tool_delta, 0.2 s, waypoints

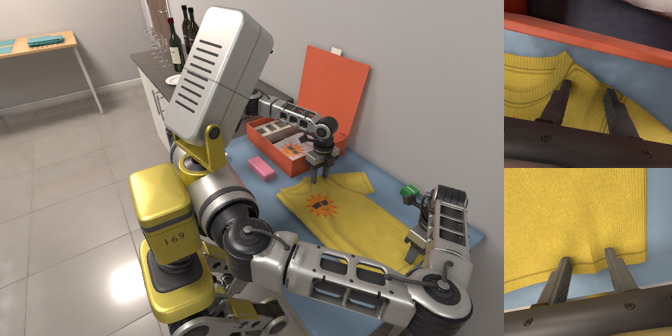R 419 672 432, 0 100 0, 86 0 51, 44. L 219 672 761, 1 100 0, 86 0 51, 43. Base. Camera 687, -3 63 78, 100 4 0

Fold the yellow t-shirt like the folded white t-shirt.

R500493504500500500487 L500493504500500500489 B500500500
